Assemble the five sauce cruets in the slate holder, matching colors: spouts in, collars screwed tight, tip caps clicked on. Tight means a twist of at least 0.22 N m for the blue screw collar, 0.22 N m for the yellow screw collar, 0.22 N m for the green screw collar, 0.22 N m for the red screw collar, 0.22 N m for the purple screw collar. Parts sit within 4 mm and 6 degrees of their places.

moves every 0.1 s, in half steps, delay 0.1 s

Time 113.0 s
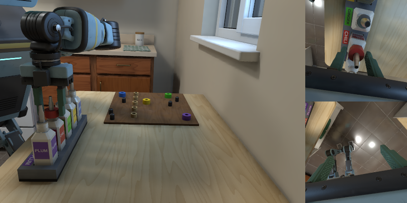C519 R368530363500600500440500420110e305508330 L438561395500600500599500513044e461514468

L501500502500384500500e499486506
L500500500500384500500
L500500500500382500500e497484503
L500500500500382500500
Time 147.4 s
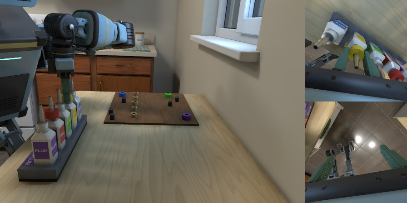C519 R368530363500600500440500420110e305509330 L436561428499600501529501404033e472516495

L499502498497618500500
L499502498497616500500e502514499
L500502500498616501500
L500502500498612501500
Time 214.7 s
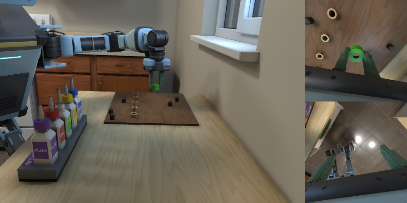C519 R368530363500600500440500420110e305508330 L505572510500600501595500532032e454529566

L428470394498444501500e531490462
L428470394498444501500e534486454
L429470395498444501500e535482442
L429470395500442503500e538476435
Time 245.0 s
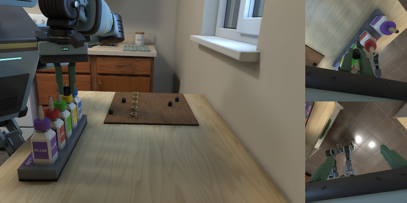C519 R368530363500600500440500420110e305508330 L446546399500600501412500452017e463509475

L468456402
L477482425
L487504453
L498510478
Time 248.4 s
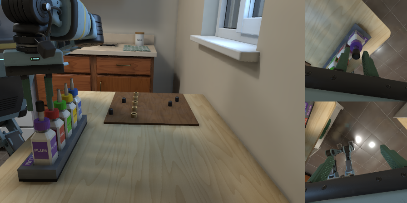C519 R368530363500600500440500420110e305508330 L439551379500600500412500452030e449510454

L502456506
L508446538e517468533
L517452571e542468564
L524478599
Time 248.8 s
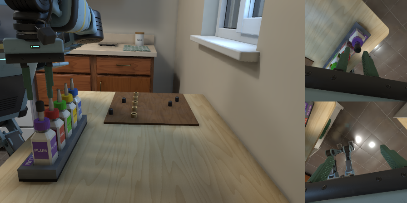C519 R367530362500600500440500420110e305508330 L440543382500600500412500452030e450506456

L527506612501500502504
L530520618
L528522619e554514613
L528522619
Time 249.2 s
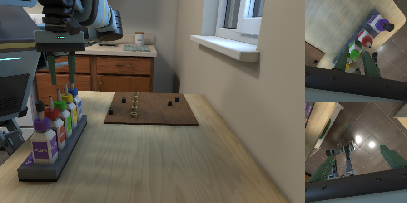C519 R368530363500600500440500420110e305508330 L446542405500600500412500452034e464507477

L528520619
L529522621
L529522621e515520622
L528522619
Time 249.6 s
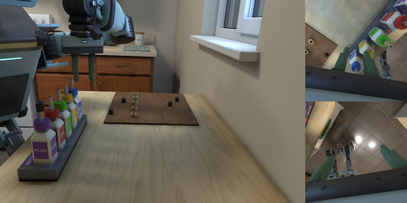C519 R368530363500600500440500420110e305508330 L452546431500600500412500452034e472511502

L528522619
L528524619
L527530615
L523556597e470534608
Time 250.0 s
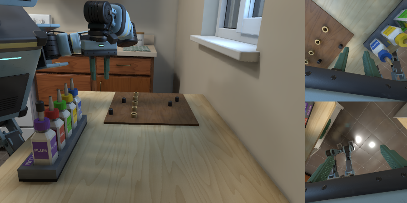C519 R368530363500600500440500420110e305508330 L458551456500600500412500452034e471517529

L517586574
L511604545
L508608525
L502586512
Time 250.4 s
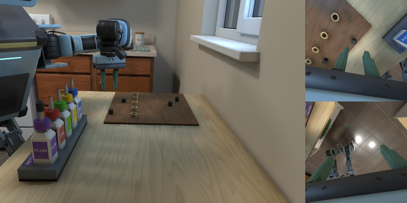C519 R368530363500600500440500420110e305508330 L462565472500600500412500452034e465526548

L501558504
L500530500
hold
L500500500
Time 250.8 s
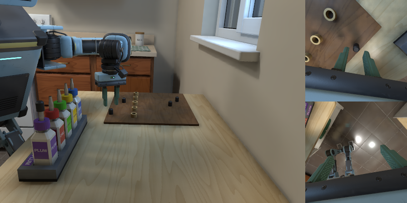C519 R368530363500600500440500420110e305508330 L463582474499600500412500452034e464531551

hold
L500502500
L500512500
L498524501
L498534501
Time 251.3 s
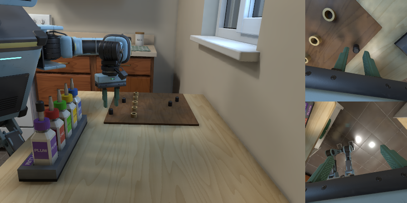C519 R368530363500600500440500420110e305508330 L463584474500600500412500452034e464531551

L500538500
L500526500
L500510500
hold
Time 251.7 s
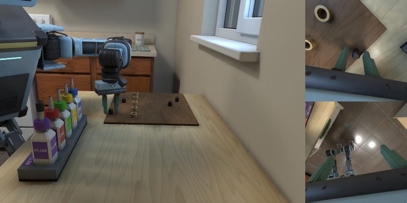C519 R368530363500600500440500420110e305508330 L462590474499600500412500452034e464534551

L500500500500500500473
hold
hold
hold
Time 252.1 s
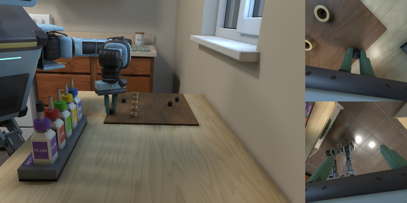C519 R368530363500600500440500420110e305508330 L462590474500600500412500452017e464534551

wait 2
L502478499e502484499
L499452493
L492426475
L485412453
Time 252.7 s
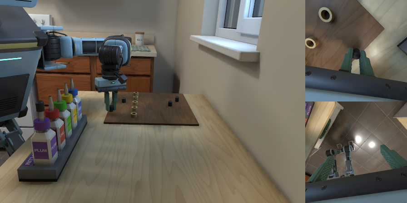C519 R368530363500600500440500420110e305508330 L463585474500600500412500452017e465531551

L477418428
L471432408
L468442395e533462382
L468446392e520460383
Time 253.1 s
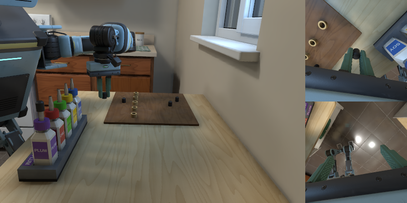C519 R368530363500600500440500420110e305508330 L458568459500600501412500452017e471525534

L466448393e509462381
L466448393e498462385
L466446393e488462385
L466446393e478460388
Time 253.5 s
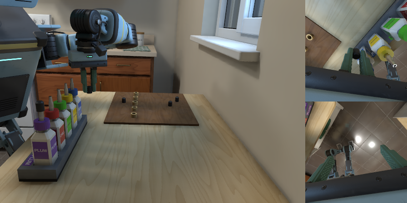C519 R368530363500600500440500420110e305508330 L451556436500600501412500452017e473516508

L468448395e470464395
L469448393e460464395
L469452396e453468399
L470458400e448474405
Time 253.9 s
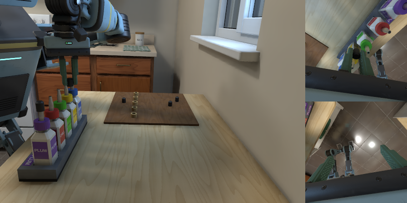C519 R368530363500600500440500420110e305508330 L444544413499600501412500452017e467508483

L477484425e460488432
L487506453
L496512480
hold
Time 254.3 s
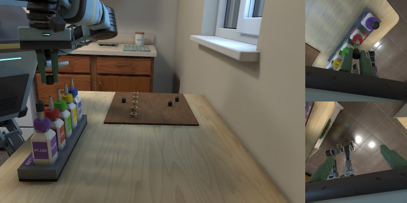C519 R367530363500600500440500420110e305508330 L438540396500600501412500452017e458505468

hold
hold
L502516499
L502532499
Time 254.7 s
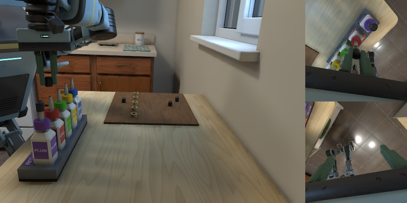C519 R368530363500600500440500420110e305508330 L438541396500600500412500452017e458505467

L502538499
L503536500
L500530500
L500526500
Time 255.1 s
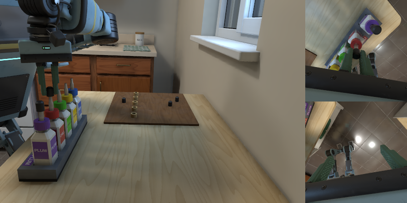C519 R368530363500600500440500420110e305508330 L438548395500600501412500452017e459509467

L500522500
L500520500
L500522500e504506505
Le501500502
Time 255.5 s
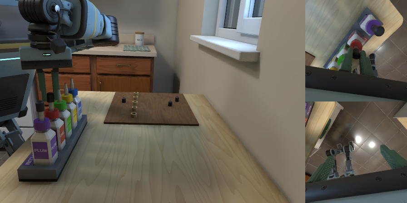C519 R367530363500600500440500420110e305508330 L438551395500600500412500452017e460511468

hold
hold
L503506500
L503494500
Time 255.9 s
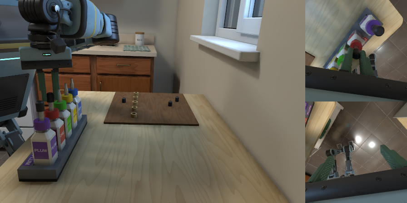C519 R367530363500600500440500420110e305508330 L438551395500600500412500452017e460510468

L500492500
hold
hold
hold
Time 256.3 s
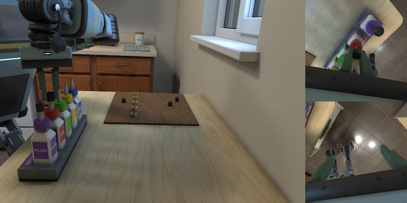C519 R368530363500600500440500420110e305508330 L438550395500600500412500452017e460510468

L500502500
L500506500500500500513
L500506500
hold
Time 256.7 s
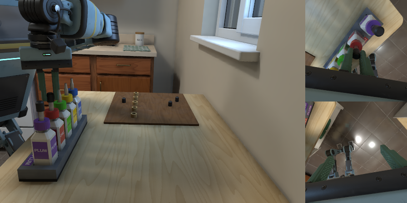C519 R368530363500600500440500420110e305508330 L438551395500600500412500452017e460510468

hold
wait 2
L501478502
L502456509500498500500
L510452541500494500500
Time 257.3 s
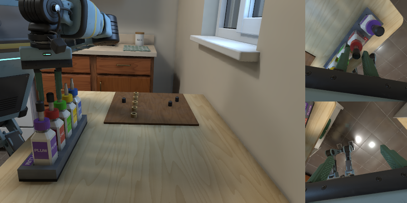C519 R368530363500600500440500420110e305508330 L438549395500600500412500452030e460509468

L522466577500488500500e533486571
L531498604500486500500e544498598
L532528614500486500504e546516610
L531542617501486502500e542532613
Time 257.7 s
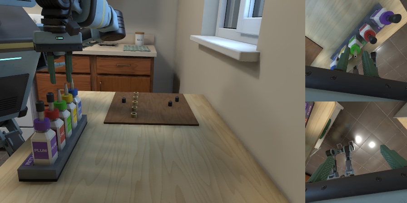C519 R368530363500600500440500420110e305508330 L443543410500600500416500446030e465506481

L531544617501486502500e531532617
L533544615501484502500e521532620
L534544617503484500500e511532623
L533544618503486500500e499532625
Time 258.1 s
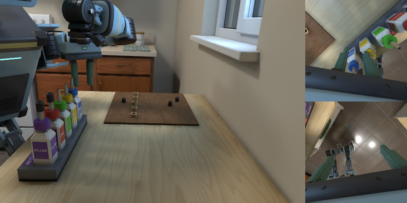C519 R368530363500600500440500420110e305508330 L450552435500600499423500437034e473513507

L531542617500486500500
L531542617500486500500
L531542617503486500500
L533544615503486500500
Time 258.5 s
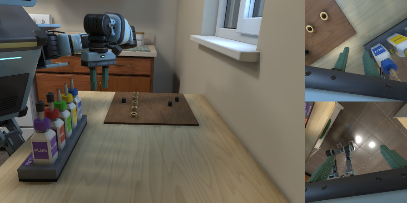C519 R368530363500600500440500420110e305508330 L457561461500600499430500429034e470521535

L533542615500484500500
L534542617500484500500
L533542615502486499500
L532542614502486499500
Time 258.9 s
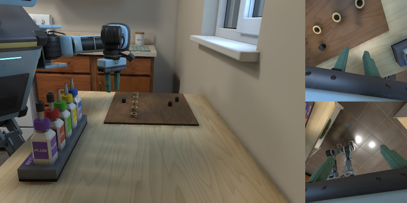C519 R368530363500600500440500420110e305508330 L464571486500600500439500421034e457528562

L528540606500486500500
L522536583501490502500e437510552
L515530553503494500500e463510531
L509518524e485506513
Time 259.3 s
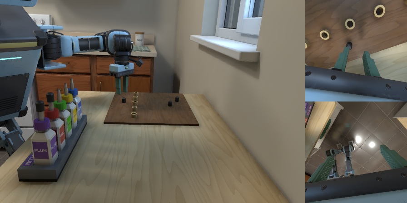C519 R368530363500600500440500420110e305508330 L470580508499600500446499416034e440531578

Le497500505
hold
hold
L500512500
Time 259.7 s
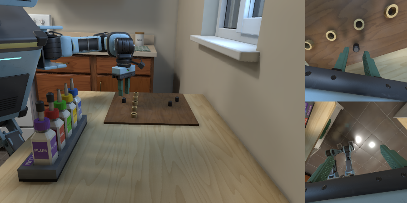C519 R368530363500600500440500420110e305508330 L471582511500600501447500415034e438531580

L500524500
L500536500
L500540500
L500526500
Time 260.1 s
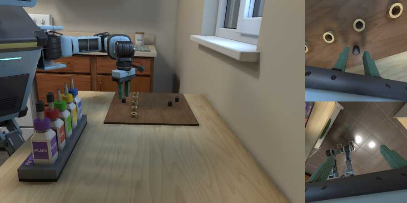C519 R368530363500600500440500420110e305508330 L471587511500600501447500415034e438532580

L500508500
hold
L500500500499500498473
hold
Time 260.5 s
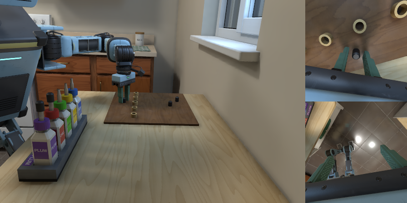C519 R368530363500600500440500420110e305508330 L471590511500600501447500415034e438532580

hold
hold
hold
hold
L496480493
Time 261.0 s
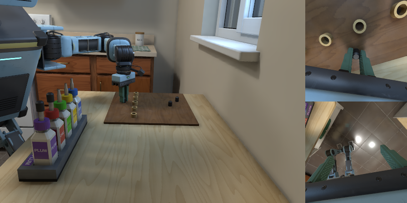C519 R368530363500600500440500420110e305508330 L471590511500600500447500415017e437532580

L491460479
L479448450
L468442420
L461440402501500502500
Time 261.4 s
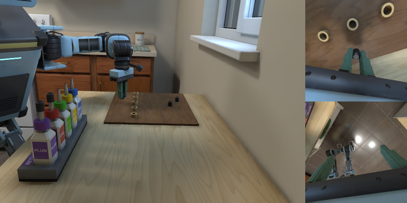C519 R368530363500600500440500420110e305508330 L469583506501600500447500415017e441531578

L457442398e585482417
Re497500500 L457444398e577472408
L457444398498500501500e569464402
L457444398
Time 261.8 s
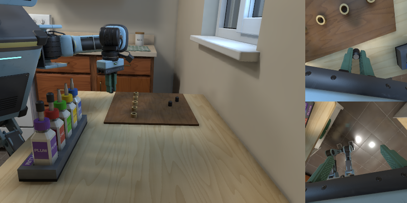C519 R368530363500600500440500420110e305508330 L460570484500600501447501415017e458527560

L457444398
L457444398
L457444398e527450379
L457444398
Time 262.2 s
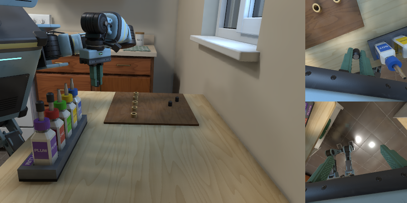C519 R368530363500600500440500420110e305508330 L452559465500600501447501415017e470519535

L457444398
L457448401
L459452407e486458398
L470468426e482466422
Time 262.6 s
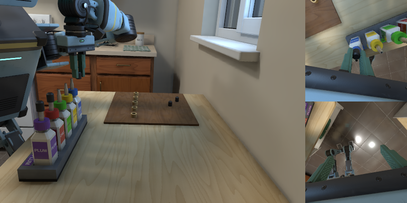C519 R368530363500600500440500420110e305508330 L441545440500600501447501415017e472508508

L479484450
L491496476
hold
L500500500
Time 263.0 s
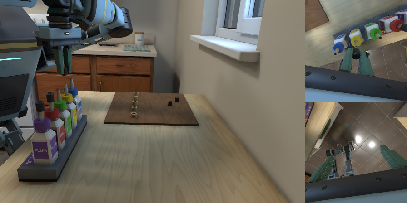C519 R368530363500600500440500420110e305508330 L436541428500600501447501415017e469504496

hold
L500504500
L503516500
L504530499
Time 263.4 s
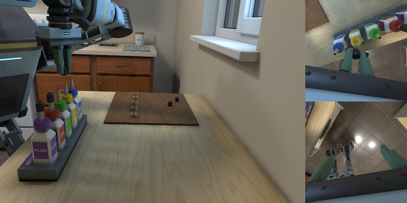C519 R368530363500600500440500420110e305508330 L436541428500600500447500415017e469504496

L503536500
L500534500
L500530500
L500526500
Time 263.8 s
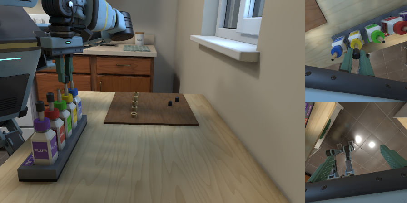C519 R368530363500600500440500420110e305508330 L437548428500600500447500415017e470508496

L500522500
L500522500e501504502
L500524500
hold
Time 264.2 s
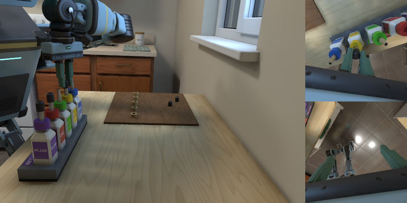C519 R367530363500600500440500420110e305508330 L437551428501600500447500415017e470509496

hold
hold
L501506502
L501496502
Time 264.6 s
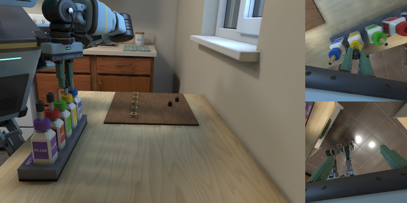C519 R367530363500600500440500420110e305508330 L437551428501600500447500415017e470509496

L500492500
hold
hold
L500498500
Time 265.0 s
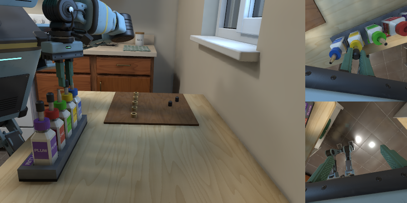C519 R368530363500600500440500420110e305508330 L437550428500600500447500415017e470509496

hold
L500504500
L500506500500500500513
L500506500
hold
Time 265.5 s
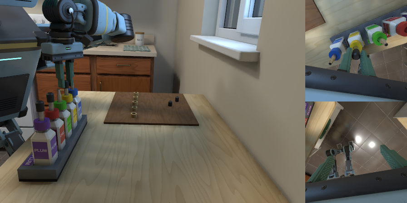C519 R368530363500600500440500420110e305508330 L437551428500600500447500415028e470509496

hold
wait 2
L500478500
L507456505500498500500
L530452527500492500500
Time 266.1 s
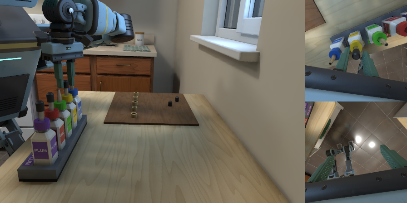C519 R368530363500600500440500420110e305508330 L437550428500600500447500415030e470508496

L556464552500488500500e505490566
L577496569501486502500e510510588
L586526577500486500504e509530596
L588542578500486500500e505540597
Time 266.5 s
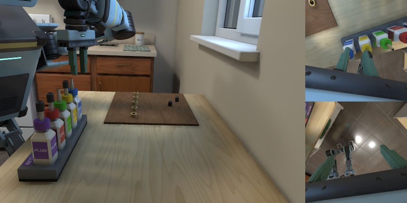C519 R368530363500600500440500420110e305508330 L448543438500600500454500411030e471507508

L588542578502486499500e499542594
L588542578502486499500e493540589
L588544578500484500500e486534584
L588544578500484500500
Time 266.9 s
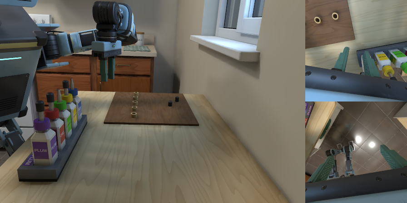C519 R368530363500600500440500420110e305508330 L467552455500600500464500407034e471516529

L589542580502486499500
L586542579502486499500
L588542578502484499500
L588542578502484499500
